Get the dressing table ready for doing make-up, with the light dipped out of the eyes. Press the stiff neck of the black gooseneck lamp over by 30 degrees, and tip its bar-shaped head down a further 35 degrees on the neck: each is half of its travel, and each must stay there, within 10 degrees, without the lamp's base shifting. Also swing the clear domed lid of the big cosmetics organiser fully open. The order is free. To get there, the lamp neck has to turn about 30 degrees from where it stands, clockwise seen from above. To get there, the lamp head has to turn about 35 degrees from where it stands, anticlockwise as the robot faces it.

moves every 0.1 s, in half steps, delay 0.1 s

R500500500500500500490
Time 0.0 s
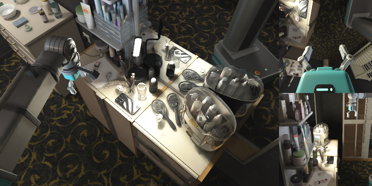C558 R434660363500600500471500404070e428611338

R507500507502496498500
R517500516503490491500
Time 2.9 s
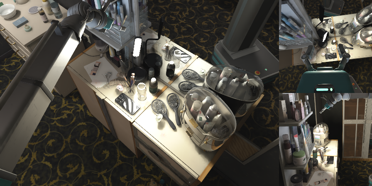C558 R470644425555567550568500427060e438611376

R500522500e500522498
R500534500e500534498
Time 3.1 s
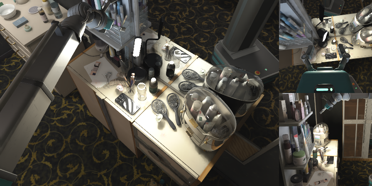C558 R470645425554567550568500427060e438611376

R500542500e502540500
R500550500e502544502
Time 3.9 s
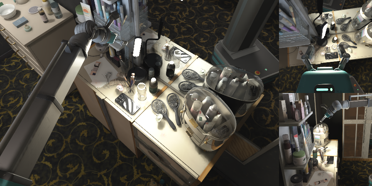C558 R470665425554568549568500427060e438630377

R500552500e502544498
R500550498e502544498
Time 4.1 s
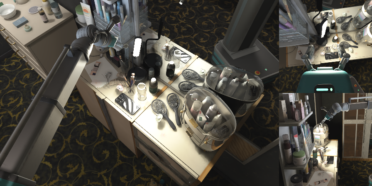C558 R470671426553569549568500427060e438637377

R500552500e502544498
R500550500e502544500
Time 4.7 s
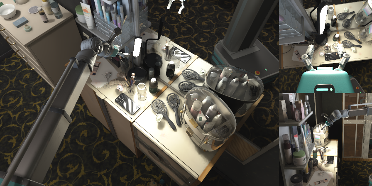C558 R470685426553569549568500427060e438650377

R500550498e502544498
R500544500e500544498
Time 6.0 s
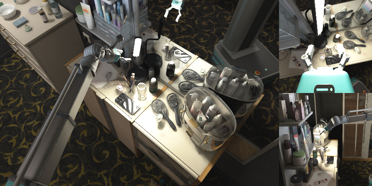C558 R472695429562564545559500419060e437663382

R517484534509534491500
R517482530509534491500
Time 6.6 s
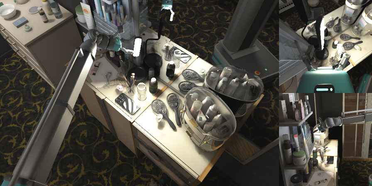C558 R478690439581554523525503403060e434663403

R522488523507532493473
R535496515506522497500
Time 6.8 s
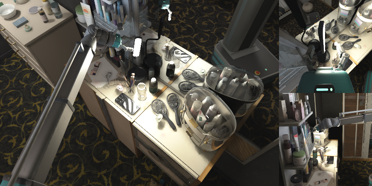C558 R480688442585551513512505401055e434663411

R544500507502512502480
R541504502
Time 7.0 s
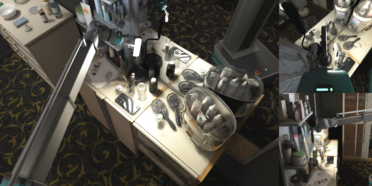C558 R483687444587549506503507400040e436663416

R529504502500502502500
R514502500
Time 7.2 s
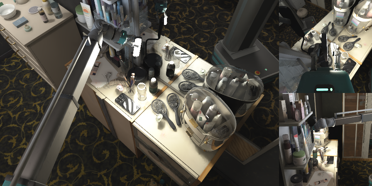C558 R488688444586550504501508400028e441663417

hold
hold
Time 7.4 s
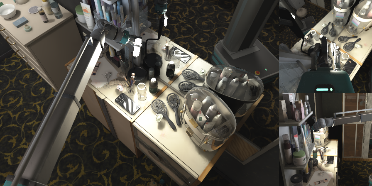C558 R489688444586551504500508400028e443663418

R500500500500500500483
hold
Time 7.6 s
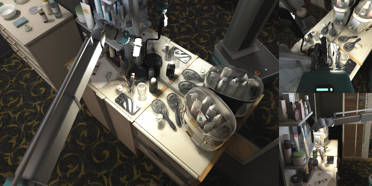C558 R489688444586551504500508400028e443663417

hold
hold
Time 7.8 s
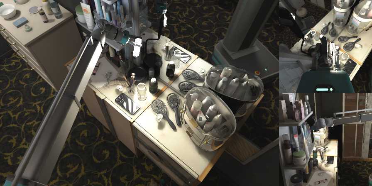C558 R489688444586551504500508400020e443663418

hold
hold
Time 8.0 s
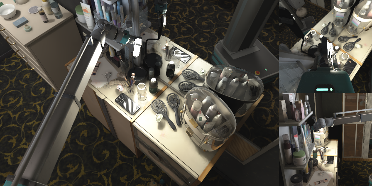C558 R489688444586551504500508400011e443663418

hold
hold
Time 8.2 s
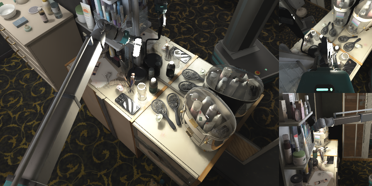C558 R489688444586551504500508400011e443663418

R500500498
R499500496506500501500
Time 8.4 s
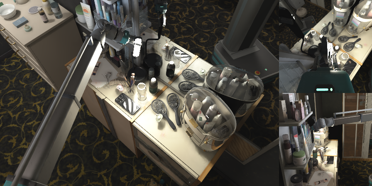C558 R489688444586551504500508400011e443663417

R499502492512502502500
R500502486521502503500
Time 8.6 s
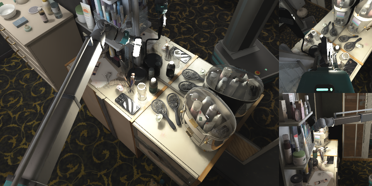C558 R489688444586551505500511401011e443663417

R501504480527502506500
R500506474530502508500
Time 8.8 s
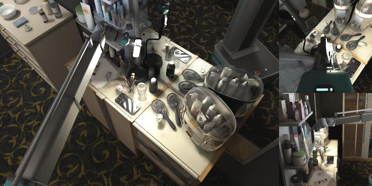C558 R489688442585552509499519402012e443663414

R500508474530502510500
R498510476530500512497
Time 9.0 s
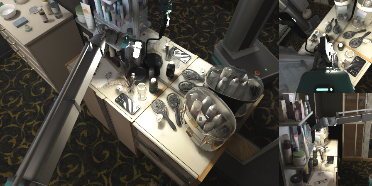C558 R489689439584553514497529404012e443663409

R498510476528500514503
R498510476527498516497
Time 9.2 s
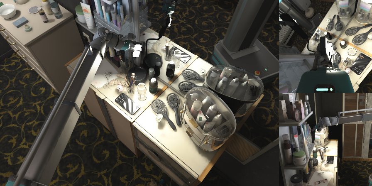C558 R489690436580556521495542409012e444663401

R499510478527494516500
R499512480525492518496
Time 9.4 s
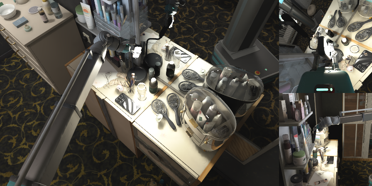C558 R489691435578558526494548413014e445663399

R498510484523492519500
R498508486519492515497
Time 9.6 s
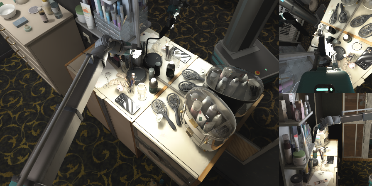C558 R489693433572560534493555417012e447663393

R498508490514492514494
R498508490508492511500
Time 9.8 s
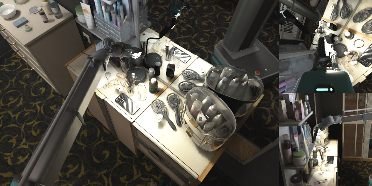C558 R488693431568562539492560420012e448663388

R498508490504492510500
R499508494501496508500
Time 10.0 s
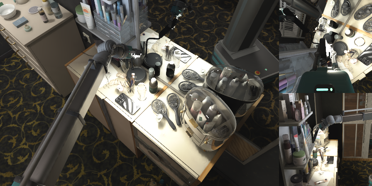C558 R488694430565563543492561421010e450663386

R500506498499500506495
R498506498499502504495
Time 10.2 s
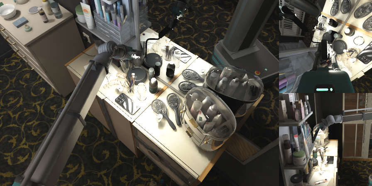C558 R488695430563565543491561421010e451663384

R495508497497504505495
R489508496497510505500
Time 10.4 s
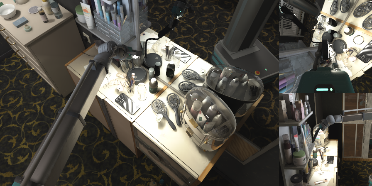C558 R488695430562566543490561421009e451663385

R481506495496516503500
R469506495496524503500
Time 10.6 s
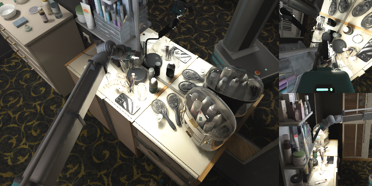C558 R486695429564566540487561422009e450663385

R461506494498532502500
R459506496498534502500
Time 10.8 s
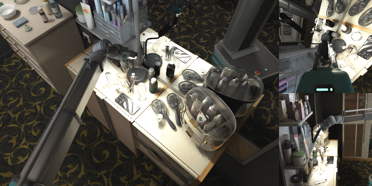C558 R482695428568566532477561424009e443663388

R457506499498534502500
R458506501497534505500
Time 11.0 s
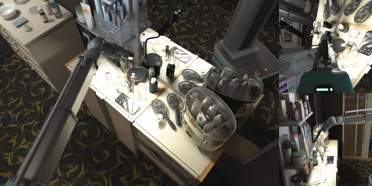C558 R477695428572565523468561428009e437663392

R458504502497534505500
R464504504499528504500
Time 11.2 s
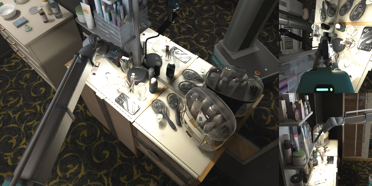C558 R474695428574566516461561431009e435663394

R474506504499520504500
R486504502499510504500
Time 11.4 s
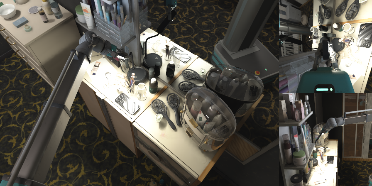C558 R470695429575566509454561435009e430663399

hold
hold
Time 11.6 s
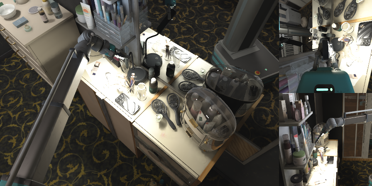C558 R469695429575566507453561436009e429663401

hold
R502500500498500500520
R502496500499500496500
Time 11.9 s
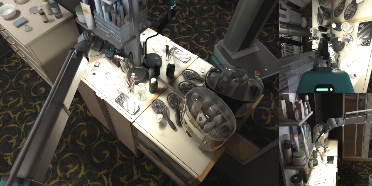C558 R469695429575566507453561436009e429663401

hold
hold
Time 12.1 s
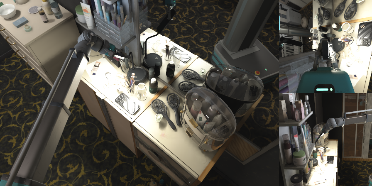C558 R469695429576565507453561436009e428663401

hold
hold
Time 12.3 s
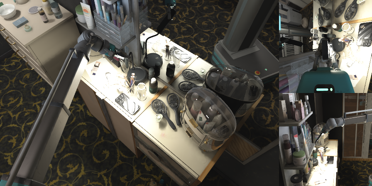C558 R469695429576565507454561436009e428663400

hold
hold
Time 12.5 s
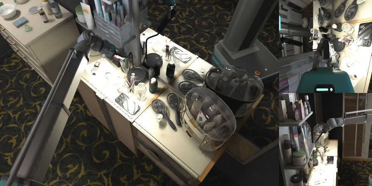C558 R469695429576565507454561436017e428663400

hold
hold
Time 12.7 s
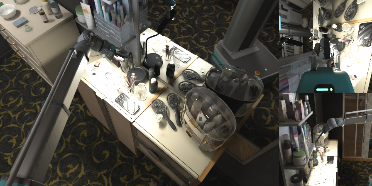C558 R469695429576565507454561436029e428663401

R501494494497504496540
R502490488495508491500
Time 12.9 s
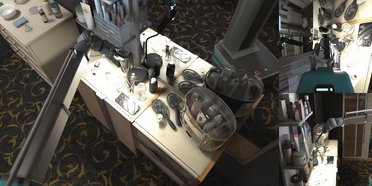C558 R469695429576565507454561436029e428663401

R503482479490512487500
R504478473487514484500
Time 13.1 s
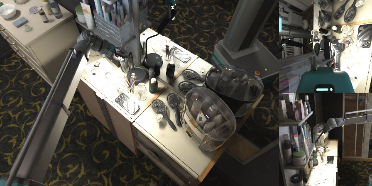C558 R469694428578562503454561436033e428663401

R502470463485518480500
R501464451481518479500
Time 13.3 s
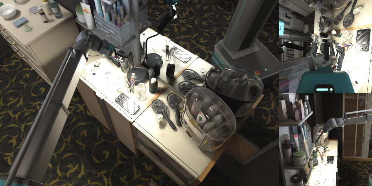C558 R470691425582558496454561436047e427663401

R500466435475504482500
R500474423472488488500
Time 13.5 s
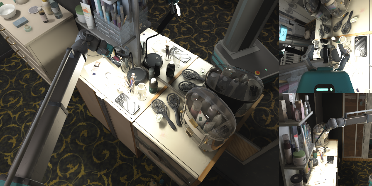C558 R470688420585551487454560435064e425663401

R498490421473478496500
R499502429476472504500
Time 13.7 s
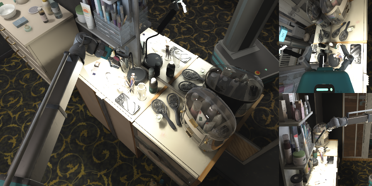C558 R470685412588545485460555427069e424663394

R502508435479470507500
R508510436481468509500
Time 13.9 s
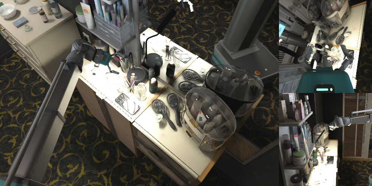C558 R470686402589545492469546417069e423663379

R520512436481468509500
R534512434481468509500
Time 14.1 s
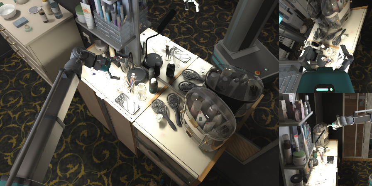C558 R470686397588547497476541412069e424663373

R550512430481468509500
R562514428483466509500
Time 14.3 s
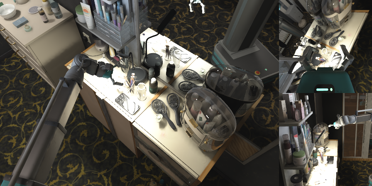C558 R474688390587550504485533407069e427663363

R572514428483468507500
R580514429483470505500
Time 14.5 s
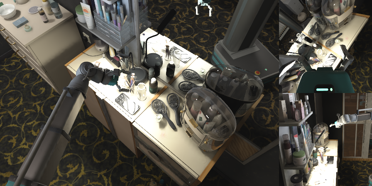C558 R481689383584553512496527404069e434663352

R585512432484472504500
R587510436487474506500
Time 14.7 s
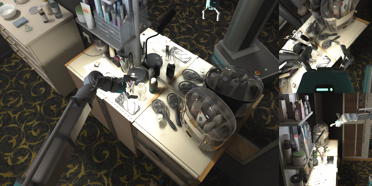C558 R489691375581556517507520402069e442663342

R587508438486474504500
R588508440486476504500
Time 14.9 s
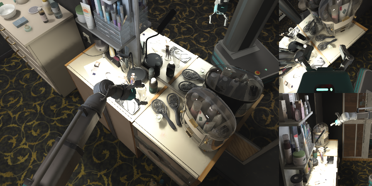C558 R499692368578558523516516403069e451663333

R589508438488476504500
R589510438488476504500
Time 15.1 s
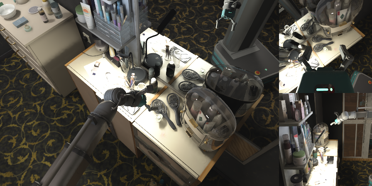C558 R508693361575561527525511404069e460663326

R587512436488476502500
R584510438488478502500
